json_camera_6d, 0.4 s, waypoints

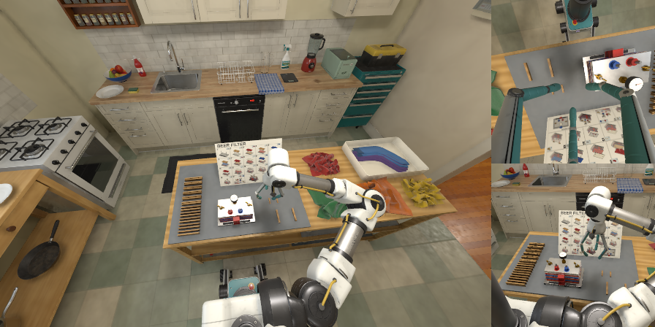R 109 161 848, -4 59 81, -83 -47 30, 60, tips 0 -36 200, 32 18 200, -32 18 200. Base. Camera 1000, 0 -61 -80
{"arm": {"position": [0.109, 0.161, 0.848], "rotation": [-0.551, 0.660, -0.510, -0.833, -0.467, 0.296], "gripper": 0.060, "thumb": [0.000, -0.036, 0.200], "index": [0.032, 0.018, 0.200], "middle": [-0.032, 0.018, 0.200]}, "base": [0.000, 0.000, 0.000]}

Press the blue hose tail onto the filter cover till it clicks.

{"done": true}
